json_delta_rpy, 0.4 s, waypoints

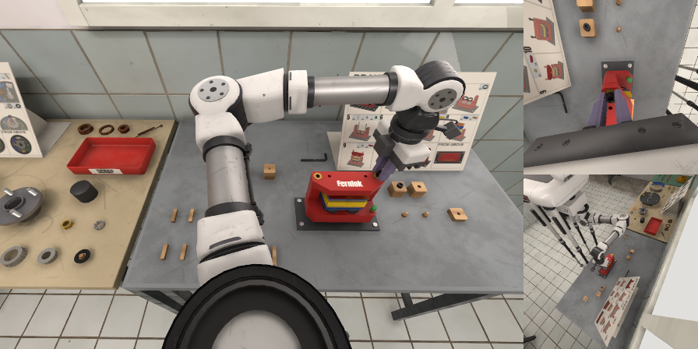R 579 -310 169, -1 -1 -100, -99 -14 1, 15. Base. Head -3 52. Camera 245 -4 605, 62 -3 -79, -5 -100 0

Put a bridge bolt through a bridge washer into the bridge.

{"arm": {"position": {"x": 0.9, "y": 0.8, "z": -1.3}, "rotation": {"roll": -0.3, "pitch": -0.3, "yaw": -56.3}, "grip": 0.00}, "base": {"forward": -0.3, "left": -0.3, "turn_left": 0.0}}
